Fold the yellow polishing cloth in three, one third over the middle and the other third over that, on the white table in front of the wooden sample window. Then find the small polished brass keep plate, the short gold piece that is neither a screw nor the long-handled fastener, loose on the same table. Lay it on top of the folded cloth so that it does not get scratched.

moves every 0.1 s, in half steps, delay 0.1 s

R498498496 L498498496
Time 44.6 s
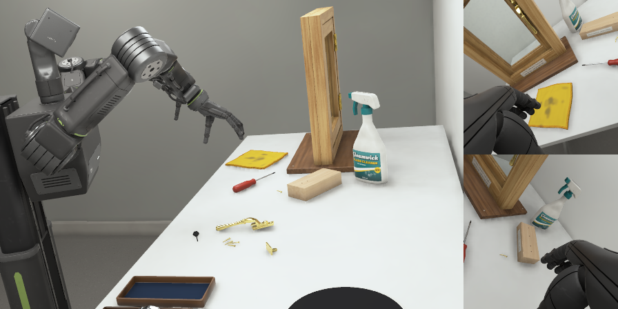C516 R480598624500600500600500508081t513490603i518589604m503590605r489590602l476588586e444526551 L450598714500600500400500492081t513510603i518411604m503410605r489410602l476412586e354550728

R498504496 L499504498
R499516498e501518502 L499516498e503520501
R497534499e501536502 L497534499e501536502
R497552499e502552504 L496552497e500550500
R497560499e504558503 L496560497e501554502
R498560496e504556503 L498558496e503554501
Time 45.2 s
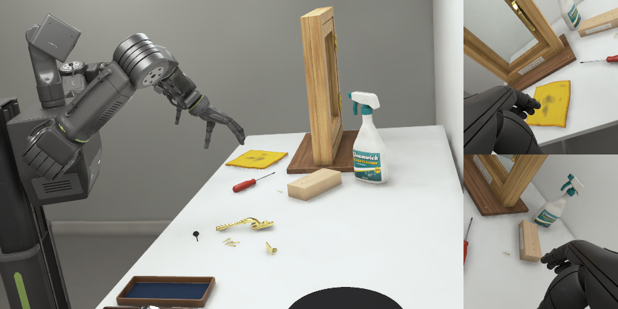C516 R480603624500600500600500508081t513490603i518589604m503590605r489590602l476588586e444531552 L450603714500600500400500492081t513510603i518411604m503410605r489410602l476412586e354554728

R498554496e501554502 L499552498e503552501
R498550496e501554502 L498550496e503554501
R496546497e500552500 L498546496e500554500
R497536499e497548499 L498536496e500552500
R499520498 L499520498e500534500
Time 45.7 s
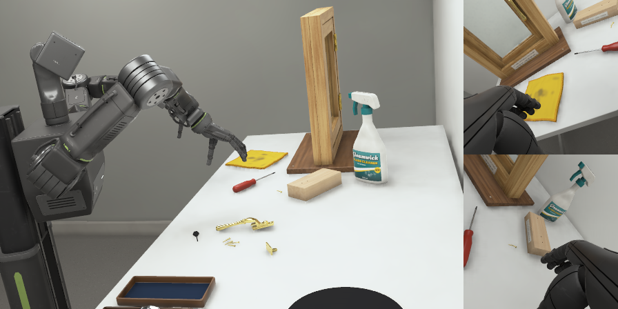C516 R480616624500600500600500508081t513490603i518589604m503590605r489590602l476588586e444544552 L450616714500600500400500492081t513510603i518411604m503410605r489410602l476412586e354568728

Le503518501
hold
hold
hold
hold
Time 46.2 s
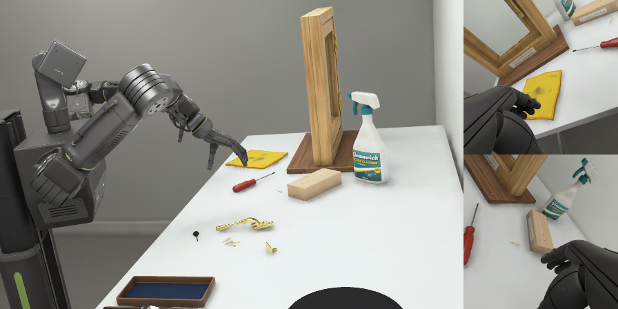C516 R480617624500600500600500508081t513490603i518589604m503590605r489590602l476588586e444546551 L450618714500600500400500492081t513510603i518411604m503410605r489410602l476412586e354570728

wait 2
Li501500500r500509501l500502501
Lm501500500r500536496l502520506
Li502500500m502500500r502553473l505545497
Lr502542457l506551473
Lr502518463l503530461
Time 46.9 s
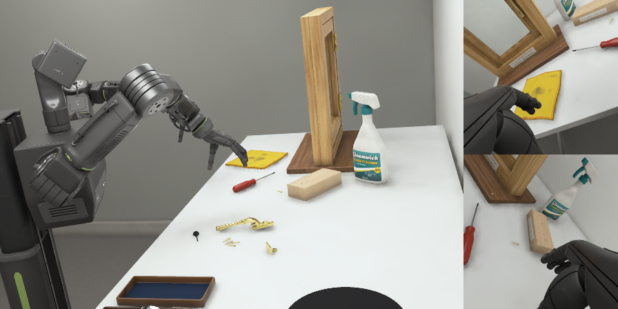C516 R480617624500600500600500508081t513490603i518589604m503590605r489590602l476588586e444546551 L450618714500600500400500492081t513510603i520411604m505410605r491464576l481459581e354570728

Ll502509470
Ll500500489
Li500501501r500500496l500500496
L502502499t500497501i500503501m500501500
L510506502502500499500t500491503i500507502m500505501r500500497l501500498
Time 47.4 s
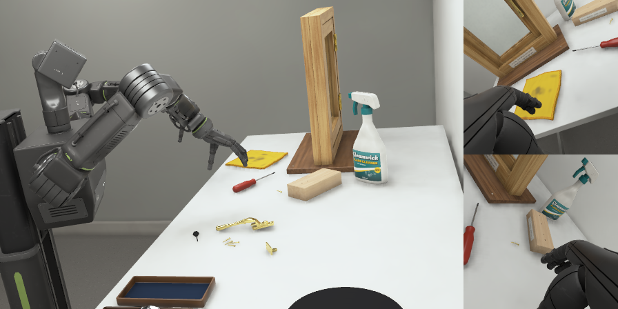C516 R480617624500600500600500508081t513490603i518589604m503590605r489590602l476588586e444546551 L450618714500600500400500492081t513510603i520413605m505411605r491466556l482468551e354570728

L523516506504502498500t500496501i500503500m500505500r500500499l501500499
L539524509503502496500t500497500i500501499m500505500
L556534512504502495500t500497500i500504499m500508500
L569544516506502495500t500495500i500505499m500505500
L580550519508504494500t500491500i500504498m500508500
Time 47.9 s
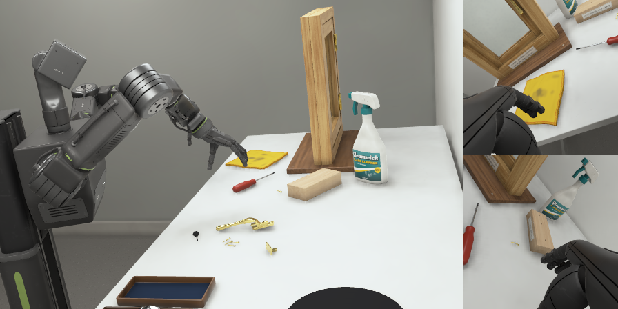C516 R480617624500600500600500508081t513490603i518589604m503590605r489590602l476588586e444546551 L460624717501600502400502493067t513502605i519424607m505421606r492467555l482468550e363577732

L585554521507504492500t500490500i501506499m500511500
L580552519507504492500t500490500i501509500m500512500
L569544516506502495500i500506500m500504500
L553534511506502495500t500488499i499506500m500505499r500500499l500499499
L538524507t500501500i500502500m500503500r500499500l500499500
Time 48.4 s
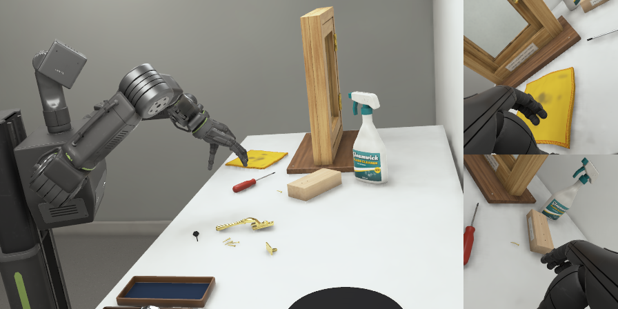C516 R480617624500600500600500508081t513490603i518589604m503590605r489590602l476588586e444546551 L476634721505600506400506496042t513488605i520433606m505432605r492467555l482467550e377594734

R496500497 L524514503t500498500i500504500m500505500
Lt501489498i500507499m500506499
Lt502469491i499515497m500513496r500500498l500500498
L499498498502500499500t500498500i500502500m500502500r500501500l500501500
Lt499510502i500495501m500496501
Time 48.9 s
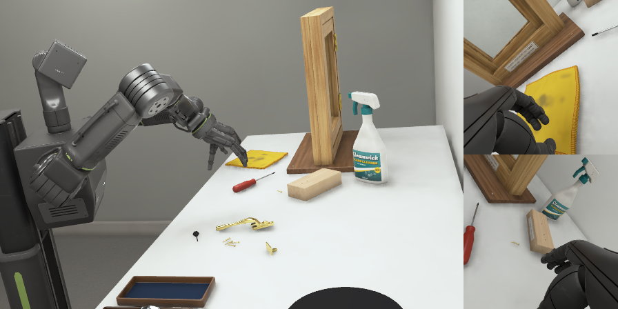C516 R480618624500600500600500508081t513490603i518589604m503590605r489590602l476588586e444546551 L479636722507600507400507496011t514468601i519445604m505444603r492466554l482467549e380598734

Lr500500501
Lm500497501
L497500499
L493506499
L488514499t500501500
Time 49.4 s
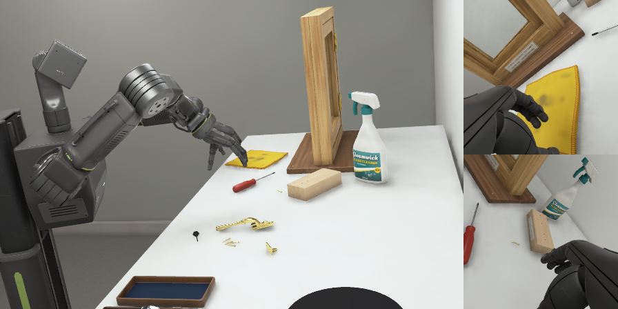C516 R480618624500600500600500508081t513490603i518589604m503590605r489590602l476588586e444546551 L479637722507599507400507496033t512483604i520438605m505437605r492466555l482468550e379597734

L484526499
L482534500500498500500
L484534499
L488530499
L493526499
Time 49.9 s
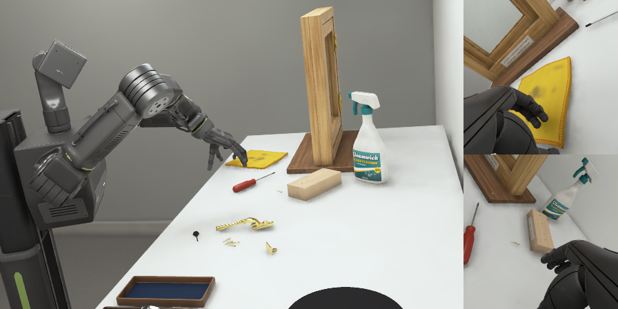C516 R480618624500600500600500508081t513490603i518589604m503590605r489590602l476588586e444546551 L476643722507599507400507495034t512484604i520438605m505437605r492466555l482468550e377595734

L496522497
L498514496
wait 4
Li501500500
hold
L496496497
hold
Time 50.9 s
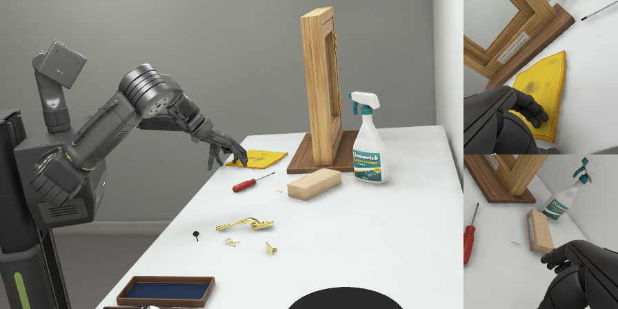C516 R480618624500600500600500508081t513490603i518589604m503590605r489590602l476588586e444546551 L476646722507600507400507495034t512484604i520438605m505437605r492466555l482468550e377596734

hold
hold
L499502498
L499506498
hold
Li499500500
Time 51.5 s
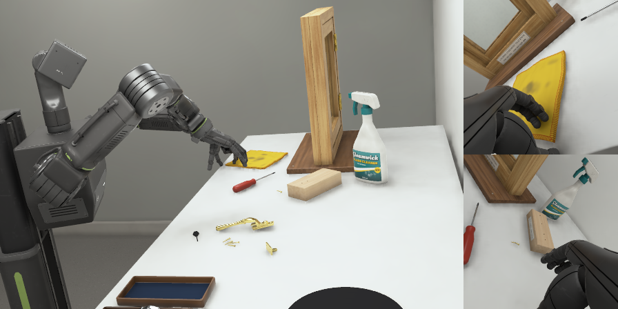C516 R480618624500600500600500508081t513490603i518589604m503590605r489590602l476588586e444546551 L476646722507599508400507495034t512484604i520438605m505437605r492466555l482468550e377596734

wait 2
L502502499t501499500i500501500m500501500
L504502498t501494499i500503499m500503499r500500499l500499499
R499498498 L506502499t501490498i500505499m500505498r500500497l501500498
L506502499t501491499m500504499l501500498
L506500499t501491498i500505499m500505499r500500498l501500498
